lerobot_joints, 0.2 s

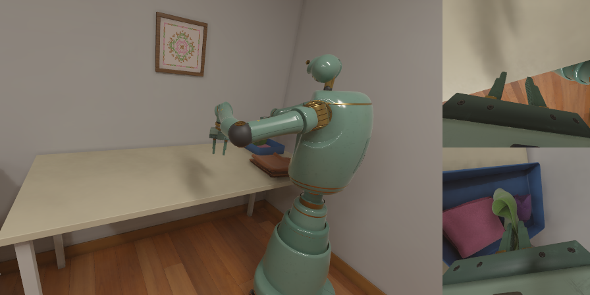R joints 92 76 -108 101 65 -63 2, 519 -509 152, 50 -30 -81, 70 -41 59, 9. L joints 70 53 -66 108 117 -121 32, 455 269 185, 1 0 -100, -87 -50 -1, 40. Torso joints 361. Base. Camera -84 1198 564, 47 -83 -31, -85 -52 11
{"right_j1.pos": 92.4, "right_j2.pos": 75.9, "right_j3.pos": -108.0, "right_j4.pos": 100.5, "right_j5.pos": 64.9, "right_j6.pos": -63.0, "right_j7.pos": 1.5, "right_grip.pos": 8, "left_j1.pos": 70.2, "left_j2.pos": 52.8, "left_j3.pos": -65.6, "left_j4.pos": 108.3, "left_j5.pos": 117.2, "left_j6.pos": -120.6, "left_j7.pos": 32.2, "left_grip.pos": 37, "t1.pos": 360.8, "forward.pos": 0.0, "left.pos": 0.0, "turn_left.pos": 0.0}

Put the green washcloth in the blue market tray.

{"right_j1.pos": 90.3, "right_j2.pos": 78.4, "right_j3.pos": -108.3, "right_j4.pos": 107.0, "right_j5.pos": 57.1, "right_j6.pos": -64.1, "right_j7.pos": 9.3, "right_grip.pos": 5, "left_j1.pos": 70.2, "left_j2.pos": 52.8, "left_j3.pos": -65.6, "left_j4.pos": 108.3, "left_j5.pos": 117.2, "left_j6.pos": -120.6, "left_j7.pos": 32.2, "left_grip.pos": 37, "t1.pos": 360.8, "forward.pos": 0.1, "left.pos": 0.0, "turn_left.pos": 0.0}
